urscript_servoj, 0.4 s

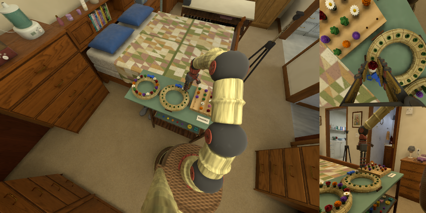R joints -10 33 23 79 0 45 -36, 675 118 915, -1 0 -100, -72 69 1, 29. Torso joints 246. Base. Camera 40 210 1717, 43 12 -90, 26 -97 0
servoj([-0.1773, 0.5679, 0.4066, 1.3774, 0.0074, 0.7932, -0.6310])
rq_move(200)
set_torso([0.246])
set_base([0.000, 0.000, 0.0000])

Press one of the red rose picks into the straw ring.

servoj([-0.1776, 0.6114, 0.4295, 1.3640, 0.0077, 0.7390, -0.6312])
rq_move(210)
